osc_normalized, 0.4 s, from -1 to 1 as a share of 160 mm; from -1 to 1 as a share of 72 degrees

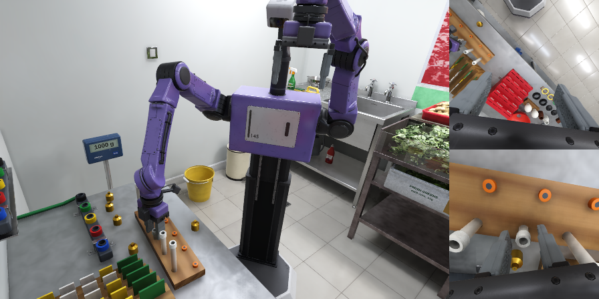R 518 -305 57, 0 0 -100, 35 94 0, 41. L 460 74 581, 0 0 -100, 0 100 0, 94. Base. Camera 1106 76 704, -87 -23 -44, -28 96 4

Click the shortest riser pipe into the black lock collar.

[0.001, -0.001, 0.048, 0.000, 0.000, 0.000, 0.99, 0.000, 0.000, 0.000, 0.000, 0.000, 0.000, -1.00, 0.000, 0.000, 0.000]
